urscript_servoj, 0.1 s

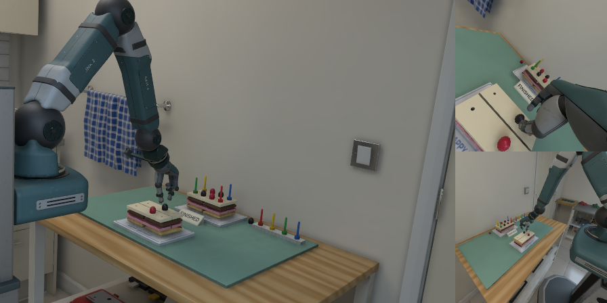R joints -6 31 130 -18 0, 528 68 123, 0 0 -100, 99 12 0, 13, tips 15 27 124, 15 67 125, 6 43 74. Torso joints 721. Base. Camera -469 -996 572, 76 63 -19, 65 -75 10
servoj([-0.1127, 0.5466, 2.2662, -0.3204, -0.0059])
rq_move(221)
set_thumb([0.015, 0.027, 0.124])
set_index([0.015, 0.067, 0.125])
set_middle([0.006, 0.043, 0.074])
set_torso([0.721])
set_base([0.000, 0.000, 0.0000])

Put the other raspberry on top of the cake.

servoj([-0.1214, 0.5500, 2.2558, -0.3129, -0.0121])
rq_move(218)
set_thumb([0.015, 0.026, 0.124])
set_index([0.015, 0.068, 0.125])
set_middle([0.006, 0.044, 0.074])
set_base([0.000, 0.000, 0.0001])
